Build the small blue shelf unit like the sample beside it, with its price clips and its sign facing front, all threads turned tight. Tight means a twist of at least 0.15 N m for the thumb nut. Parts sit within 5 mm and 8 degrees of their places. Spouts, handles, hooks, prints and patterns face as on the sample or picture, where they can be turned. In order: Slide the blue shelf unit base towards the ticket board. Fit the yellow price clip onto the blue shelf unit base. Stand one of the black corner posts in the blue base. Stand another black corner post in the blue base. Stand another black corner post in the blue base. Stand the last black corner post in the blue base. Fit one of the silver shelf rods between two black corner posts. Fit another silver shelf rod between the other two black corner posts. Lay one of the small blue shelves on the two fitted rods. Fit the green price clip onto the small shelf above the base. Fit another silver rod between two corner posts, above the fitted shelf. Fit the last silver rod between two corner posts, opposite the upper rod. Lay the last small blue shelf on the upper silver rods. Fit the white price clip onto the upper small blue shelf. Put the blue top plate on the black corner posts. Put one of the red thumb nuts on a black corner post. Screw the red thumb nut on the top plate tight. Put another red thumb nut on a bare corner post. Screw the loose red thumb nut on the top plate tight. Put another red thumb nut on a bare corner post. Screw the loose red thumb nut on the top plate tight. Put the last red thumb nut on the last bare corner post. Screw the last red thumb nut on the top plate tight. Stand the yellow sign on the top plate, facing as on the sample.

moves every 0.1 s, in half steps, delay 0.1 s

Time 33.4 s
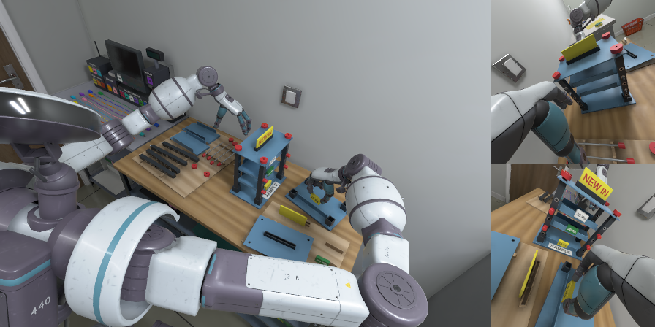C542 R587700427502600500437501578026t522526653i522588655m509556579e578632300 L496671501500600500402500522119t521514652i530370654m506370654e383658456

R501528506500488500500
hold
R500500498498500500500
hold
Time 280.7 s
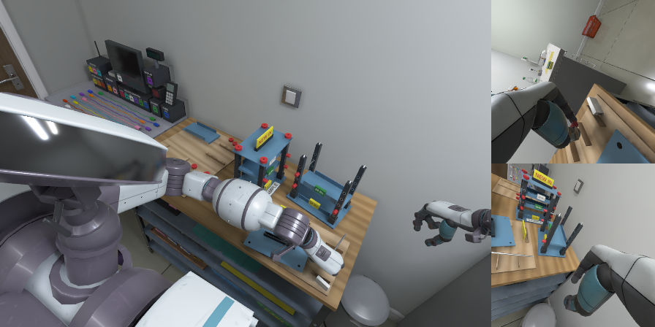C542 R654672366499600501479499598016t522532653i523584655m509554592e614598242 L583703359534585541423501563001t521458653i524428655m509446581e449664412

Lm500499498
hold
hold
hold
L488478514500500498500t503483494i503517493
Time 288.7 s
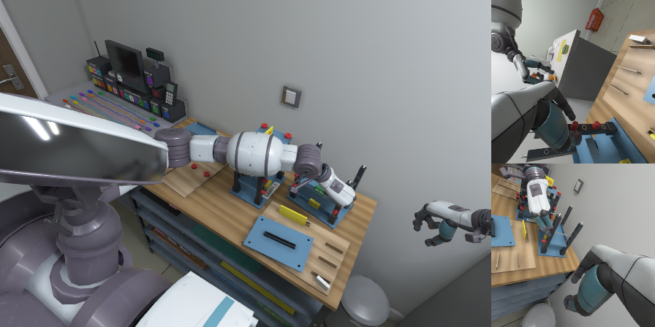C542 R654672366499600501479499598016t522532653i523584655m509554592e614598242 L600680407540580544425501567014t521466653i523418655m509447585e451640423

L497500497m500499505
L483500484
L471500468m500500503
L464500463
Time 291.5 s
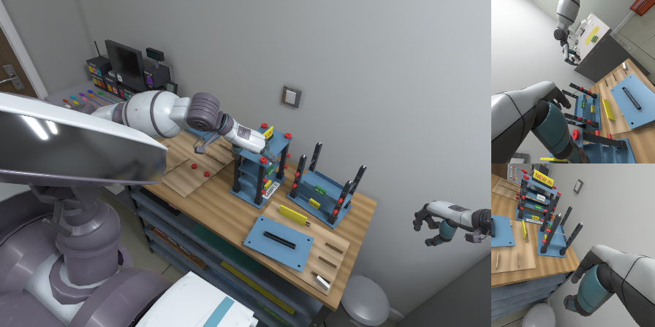C542 R654672366499600501479499598016t522532653i523584655m509554592e614598242 L517643420522590538403514521074t521506653i521378655m509445592e377628432

L425500583485470501500e420488475
L430508588485470501500e426492472
L431512590486468499500e433492472
L430514588486468499500
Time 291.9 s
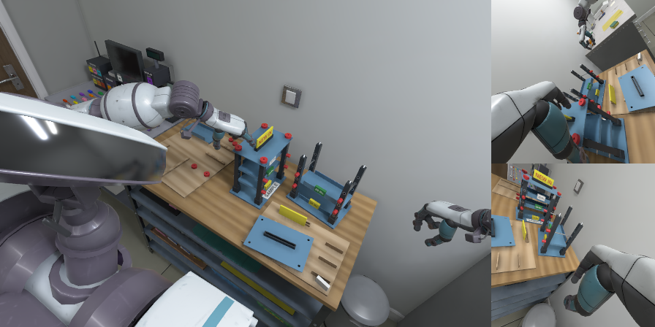C542 R654672366499600501479499598016t522532653i523584655m509554592e614598242 L500643437515594532401516498074t521506653i521378655m509445592e359625427

L430512588486470499500
L432510588485470501500
L433514591485470501500
L437520592488470499500
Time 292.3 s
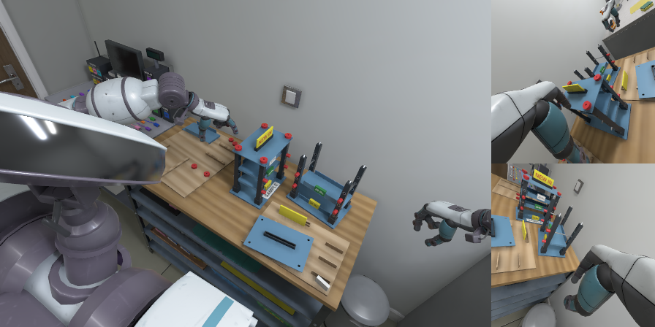C542 R654672366499600501479499598016t522532653i523584655m509554592e614598242 L485646455509597523405515474074t521506653i521378655m509445592e347624421

L443526593490472500500e473494485
L449532595490476500500e485496492
L456538598492478500500e495504497
L462546598492480500500
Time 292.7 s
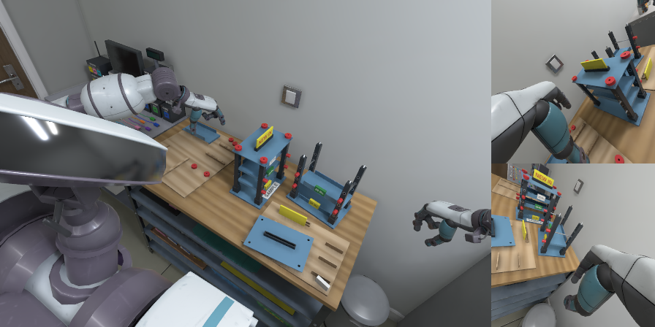C542 R654672366499600501479499598016t522532653i523584655m509554592e614598242 L472652475506599516412513455074t521506653i521378655m509445592e341623418

L467548597492482500500
L469550595494482501500
L471554596494484501500
L475556597494484499500
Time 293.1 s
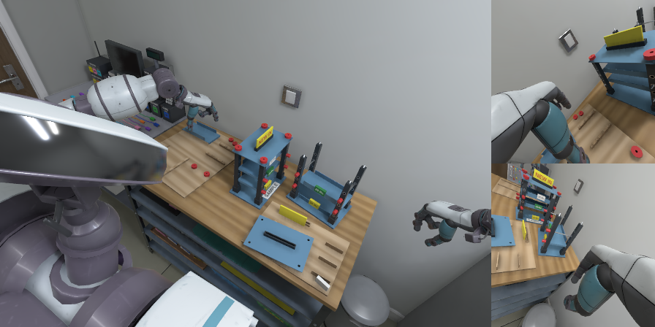C542 R654672366499600501479499598016t522532653i523584655m509554592e614598242 L465662496504599510419509442074t521506653i521378655m509445592e343626419

L477556595496486499500
L479556596496486501500e541514518
L481558596496486501500
L481556596498486500500
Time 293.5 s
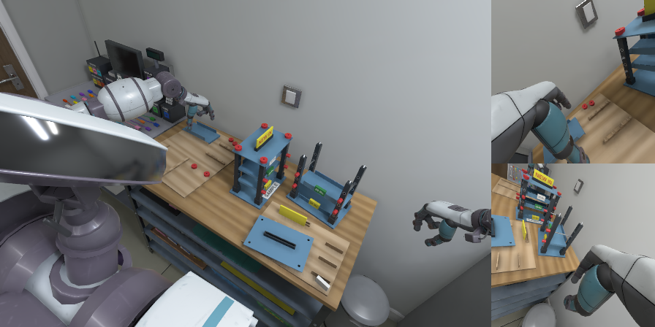C542 R654672366500600501479499598016t522532653i523584655m509554592e614598242 L459674517504600504426506433074t521506653i521378655m509445592e351630422

L482558594498486500500
L482558594496486501500
L483558597496486501500
L483560595498488501500
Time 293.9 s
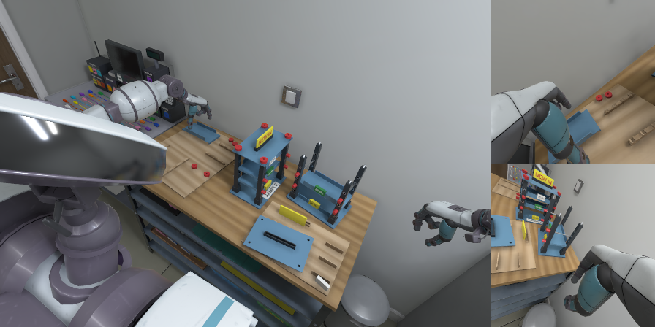C542 R654672366500600501479499598016t522532653i523584655m509554592e614598242 L455687537504600500433503426074t521506653i521378655m509445592e364634427

L485562589498488500500
L488562569500490500500
L493554548500494502500
L496534524501496502500
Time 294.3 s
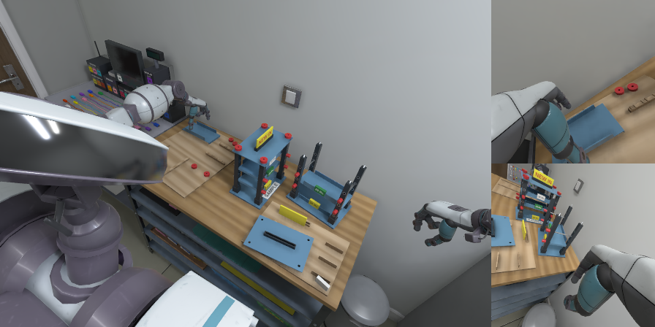C542 R654672367499600501479499598016t522532653i523584655m509554592e614598242 L451700553505600497439501421074t521506653i521378655m509445592e385637432

hold
hold
hold
hold
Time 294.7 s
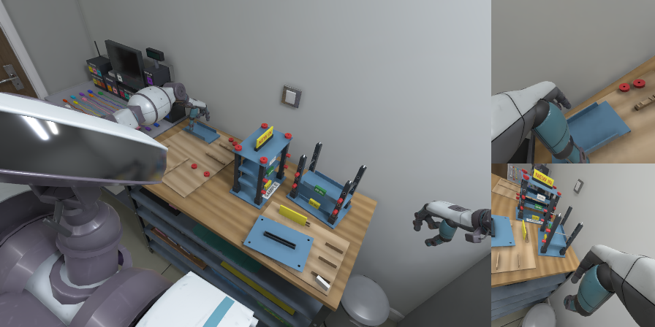C542 R654672366499600501479499598016t522532653i523584655m509554592e614598242 L451703555505600497440501420074t521506653i521378655m509445592e391638433

hold
hold
hold
hold
L502516500
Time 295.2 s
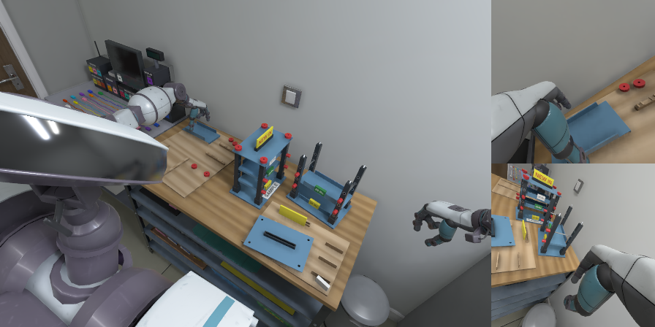C542 R654672366499600501479499598016t522532653i523584655m509554592e614598242 L451703555504600498440501420074t521506653i521378655m509445592e391638432

L502534499
L504540499
L502530500
L502524500
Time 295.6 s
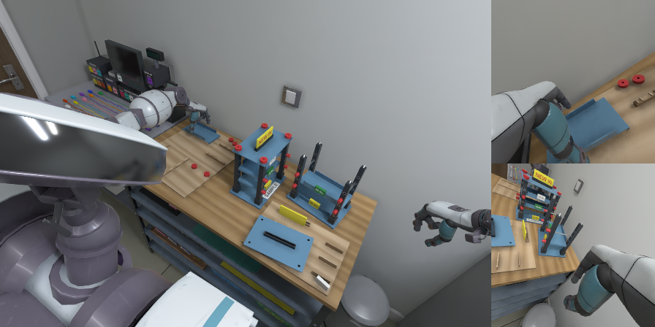C542 R654672366499600501479499598016t522532653i523584655m509554592e614598242 L451708555504600497440501420074t521506653i521378655m509445592e393640432

L500522500
L500514500
hold
hold
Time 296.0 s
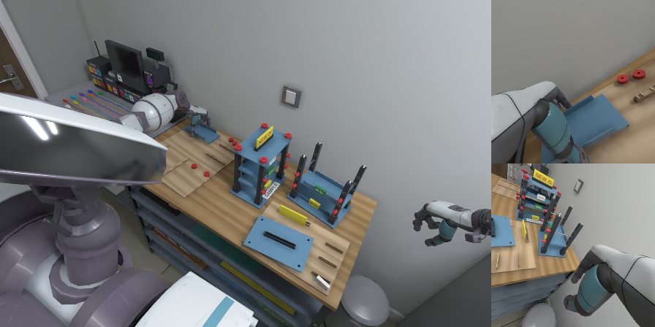C542 R654672366499600501479499598016t522532653i523584655m509554592e614598242 L451713555505600498440501420074t521506653i521378655m509445592e396641432

hold
Lt500497500i500503500
Lt500495500i500505500
hold
Lt500496500i500504500
Lt500496500i500505500
Lt500496500
Lt500496500i500504500
hold
Lt500491501i500510501m500500497
Lt501484501i501516501m500501496
L500496500t501482501i501518501
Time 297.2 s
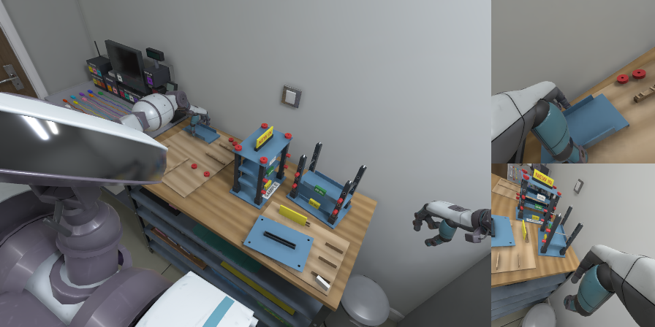C542 R654672366499600501479499598016t522532653i523584655m509554592e614598242 L451713555504600498440501420061t521498653i522387655m509445592e395641432

L500488500t501481500i502518500m500500496
L500478500i501518500m500500496e487486503
L500468500m500500496e483482504
L498462500m500500496
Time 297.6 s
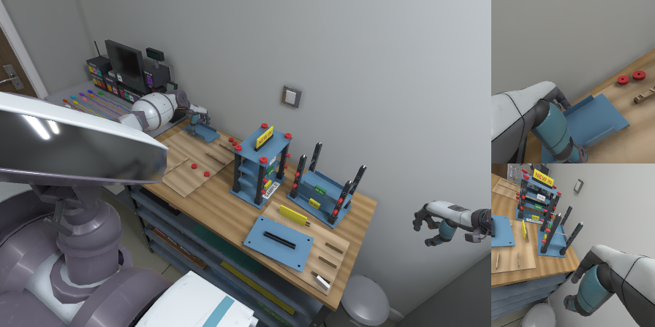C542 R654672367499600501479499598016t522532653i523584655m509554592e614598242 L451711555504600498440501420059t522497654i522389655m509446586e394640432

L500460498
L500466500t500482500m500500496
hold
L500496500m500499497
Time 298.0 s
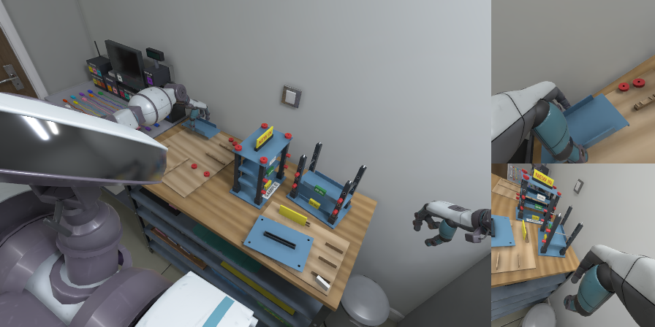C542 R654672366499600501479499598016t522532653i523584655m509554592e614598242 L451703555504600498440501420059t522497654i521389655m509446582e391637433

hold
hold
hold
hold
hold
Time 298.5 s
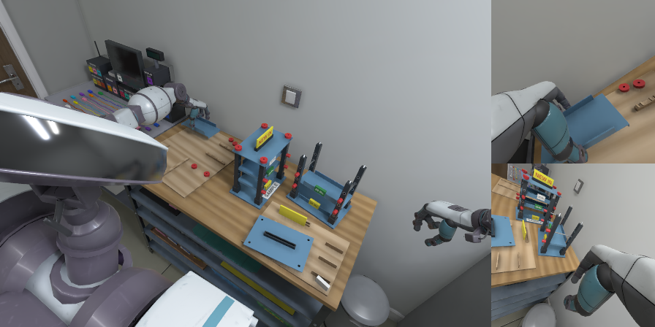C542 R654672366499600501479499598016t522532653i523584655m509554592e614598242 L451703555504600498440501420060t521497653i521389655m509445579e391637433

L515472487
L531446473502502499500
L544422463
L546418455502500499500
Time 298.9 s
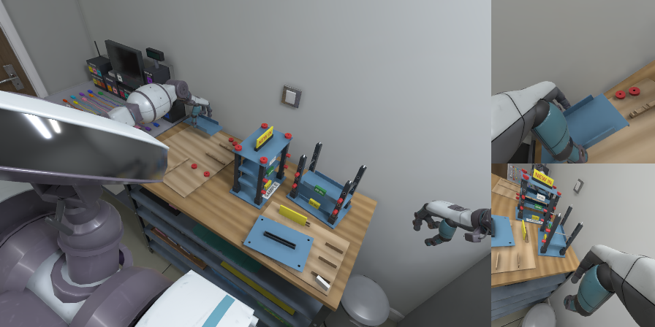C542 R654672367499600501479499598016t522532653i523584655m509554592e614598242 L456696552505600499439502421060t521497653i521389655m509445579e386636432

L552412455503500497500e461472499
L554416453503502497500e471470501
L556418454
L556420454503502497500
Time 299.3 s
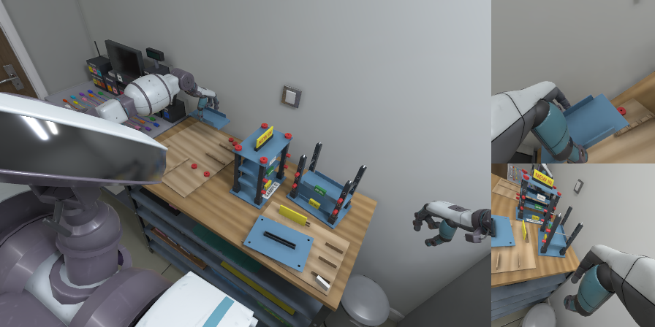C542 R654672366499600501479499598016t522532653i523584655m509554592e614598242 L467677542506600502439505421060t521497653i521389655m509445579e378631432

L557420452
L559422450503502497500
L562422447503502497500e503476505
L562428447503502497500e507474506
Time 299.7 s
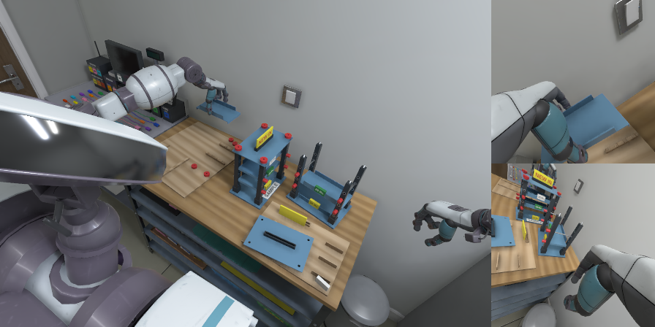C542 R654672366499600501479499598016t522532653i523584655m509554592e614598242 L480661532509600504438509422060t521497653i521389655m509445579e376627432

L564430446503502497500e513478507
L567432444503502497500e519480509
L569438443503502497500e522482509
L569436443503500497500e527480508
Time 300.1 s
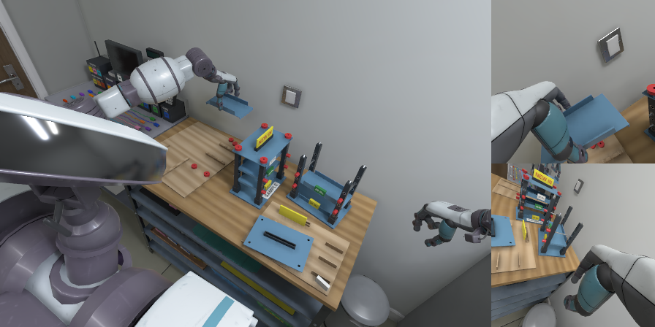C542 R654672366499600501479499598016t522532653i523584655m509554592e614598242 L494646520511599507438512423060t521497653i521389655m509445579e379622434

L570442441503500497500
L572442439505502497500
L573450437505502497500
L577452436505502497500e541484508
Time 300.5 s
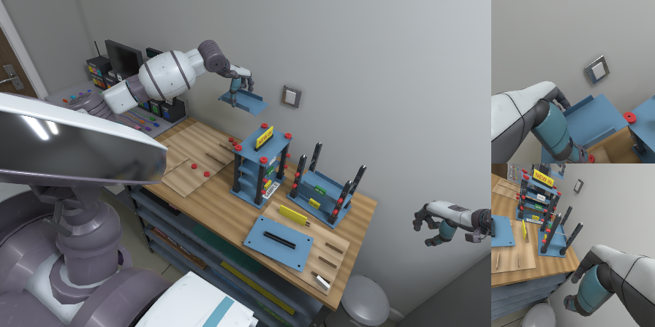C542 R654672366499600501479499598016t522532653i523584655m509554592e614598242 L509634508513599510438516424060t521497653i521389655m509445579e385619436

L577456436505502497500e546482507
L577460434503502497500e548484505
L578464432503502497500e552488506
L580470433505502497500e554490505
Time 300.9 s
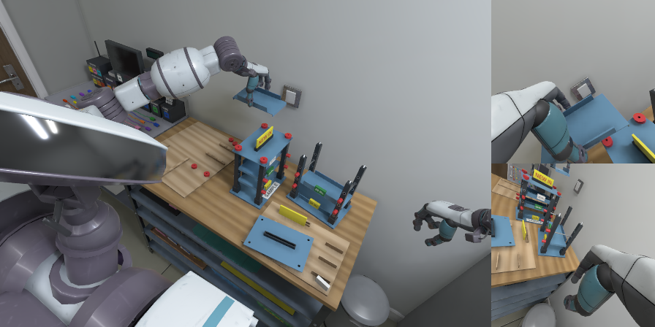C542 R654672366499600501479499598016t522532653i523584655m509554592e614598242 L526625494516598513437520425060t521497653i521389655m509445579e395615437

L580474431505502497500e561492502
L582468431507502496500e560488500
L583480429505502495500e562492498
L581488429505502497500e564496497
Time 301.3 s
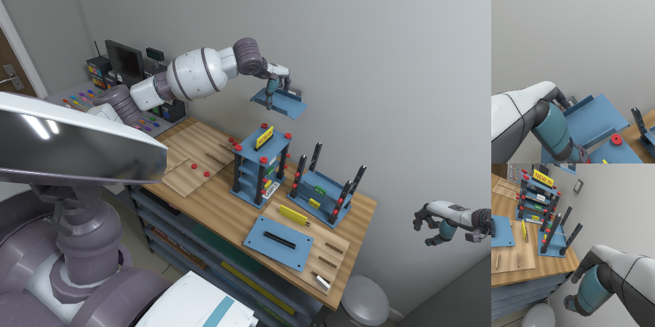C542 R654672366499600501479499598016t522532653i523584655m509554592e614598242 L543619479519597517437525427060t521497653i521389655m509445579e407613438

L582492431505502497500e567496495
L582498431505502495500e568498492
L582508431505502495500e568504490
L581514429507502496500e569508486
